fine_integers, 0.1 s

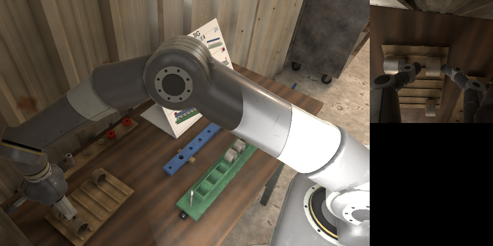R 708 215 47, 0 0 -100, 99 -15 0, 39, tips 0 -33 176, 30 124 157, 0 30 178, -30 124 157. Base. Camera 217 410 816, 32 -62 -72, -88 -47 2
70776,21501,4708,-23788,-20502,8,3938,0,-3265,17583,3034,12425,15687,0,3002,17798,-3034,12440,15679,0,0,0

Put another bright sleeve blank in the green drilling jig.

70786,21525,4090,-23784,-20521,-30,3979,0,-3242,17574,3034,12381,15737,0,3023,17743,-3034,12422,15694,3,-2,5
